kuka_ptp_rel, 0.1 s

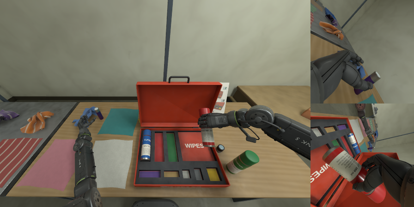R joints 17 80 -23 125 -82 48 110, 437 -256 220, 49 1 -87, -1 100 0, 45, tips 13 9 105, 17 67 105, 3 67 105, -11 66 102, -23 62 92. L joints 9 4 32 76 -71 11 159, 586 445 98, 97 -26 0, -26 -97 1, 59, tips 12 -4 105, 18 -76 105, 3 -76 105, -11 -76 102, -23 -75 91. Torso joints 775. Base. Head 0 43. Camera 136 -1 651, 73 0 -68, 0 -100 0

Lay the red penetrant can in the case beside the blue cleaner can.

R: PTP_REL {A1 3.10, A2 -4.47, A3 -2.51, A4 -0.14, A5 -2.91, A6 4.01, A7 4.30}
R: GRIP(30.2)
